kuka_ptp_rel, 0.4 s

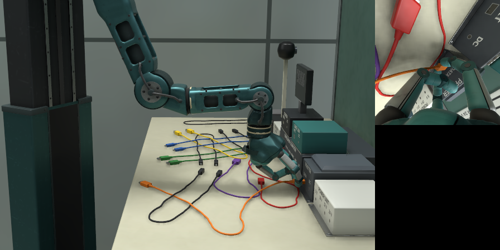R joints -25 16 79 0 -95 -6, 514 214 23, 55 33 -77, 66 40 64, 24, tips 0 30 106, 14 8 151, -14 8 151. Torso joints 791. Base. Camera 953 -1044 480, -50 83 -23, 86 52 1

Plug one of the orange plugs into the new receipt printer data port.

PTP_REL {A1 0.05, A2 -0.08, A3 0.05, A4 0.00, A5 0.02, A6 -0.05}
GRIP(26.9)
SET_index({index_x 19.5, index_y 11.7, index_z 7.2})
SET_middle({middle_x -19.7, middle_y 11.8, middle_z 7.4})
SET_base({forward 0.4, left 0.0, turn_left 0.01})
